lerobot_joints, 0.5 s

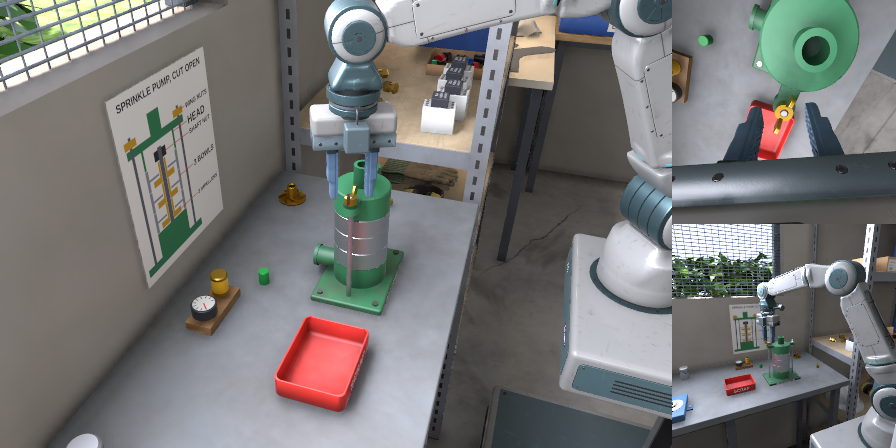R joints -35 22 -10 82 3 77 88, 521 247 215, 0 0 -100, -89 -46 0, 40. Torso joints 441. Base. Camera 303 912 629, 28 -78 -56, -94 -34 1
{"j1.pos": -35.4, "j2.pos": 21.6, "j3.pos": -9.9, "j4.pos": 81.7, "j5.pos": 3.5, "j6.pos": 77.0, "j7.pos": 88.1, "grip.pos": 36, "t1.pos": 441.3, "forward.pos": 0.0, "left.pos": 0.0, "turn_left.pos": 0.0}

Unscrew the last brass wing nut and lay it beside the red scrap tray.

{"j1.pos": -35.4, "j2.pos": 21.9, "j3.pos": -9.8, "j4.pos": 83.1, "j5.pos": 3.5, "j6.pos": 75.4, "j7.pos": 88.0, "grip.pos": 36, "t1.pos": 441.3, "forward.pos": 0.0, "left.pos": 0.0, "turn_left.pos": 0.0}
